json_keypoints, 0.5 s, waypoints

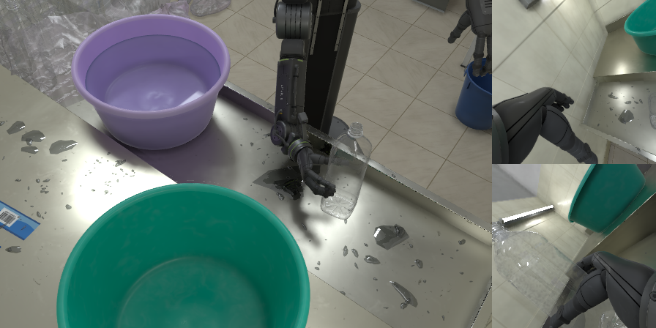R 561 -226 33, 69 71 13, 71 -70 5, 75, tips 14 -8 104, 18 81 106, 3 78 106, -11 78 102, -23 79 90. L 568 -27 358, 0 0 -100, -100 0 0, 81, tips 13 10 103, 18 -89 104, 3 -90 105, -11 -90 102, -24 -88 86. Camera 1198 -660 951, -61 20 -77, 26 96 4
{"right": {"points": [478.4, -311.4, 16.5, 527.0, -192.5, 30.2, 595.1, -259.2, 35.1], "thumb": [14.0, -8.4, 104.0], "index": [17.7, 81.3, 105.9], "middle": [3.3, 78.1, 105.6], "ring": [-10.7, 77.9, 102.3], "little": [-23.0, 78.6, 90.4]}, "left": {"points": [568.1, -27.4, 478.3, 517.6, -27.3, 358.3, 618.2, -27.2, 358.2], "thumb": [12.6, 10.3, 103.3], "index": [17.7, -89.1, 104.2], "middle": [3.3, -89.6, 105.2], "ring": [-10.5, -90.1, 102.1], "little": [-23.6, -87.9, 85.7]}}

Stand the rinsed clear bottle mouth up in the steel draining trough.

{"right": {"points": [478.3, -312.0, 15.5, 525.2, -191.4, 28.9, 596.8, -261.5, 33.6], "thumb": [13.8, -11.3, 103.4], "index": [17.7, 84.0, 105.8], "middle": [3.3, 81.0, 105.6], "ring": [-10.7, 81.0, 102.3], "little": [-22.8, 81.1, 89.2]}, "left": {"points": [568.1, -27.7, 478.2, 517.7, -27.5, 358.2, 618.3, -27.5, 358.2]}}
